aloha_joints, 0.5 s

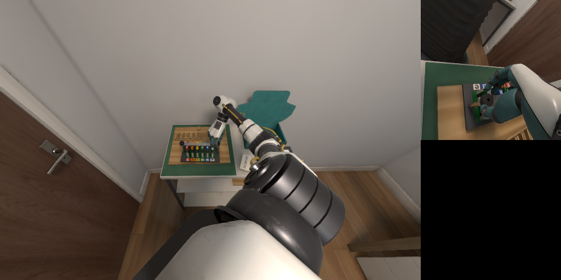R joints 18 48 72 82 -107 -103, 362 -469 124, -1 1 -100, -12 99 1, 29, tips 16 24 125, 24 68 125, 6 68 125, -10 40 64, -22 39 58. Torso joints 457. Base. Head -47 49. Camera 45 -63 754, 44 -48 -76, -74 -68 0
[0.321, 0.842, 1.253, 1.430, -1.873, -1.798, 0.30, 0.016, 0.024, 0.125, 0.024, 0.068, 0.125, 0.006, 0.068, 0.125, -0.010, 0.040, 0.064, -0.022, 0.039, 0.058, 0.457, 0.000, 0.000, 0.000, -0.827, 0.862]

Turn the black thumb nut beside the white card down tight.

[0.314, 0.845, 1.259, 1.420, -1.865, -1.787, 0.23, 0.014, 0.026, 0.124, 0.023, 0.064, 0.125, 0.006, 0.063, 0.125, -0.010, 0.040, 0.066, -0.022, 0.039, 0.060, 0.457, 0.000, 0.000, 0.000, -0.827, 0.861]
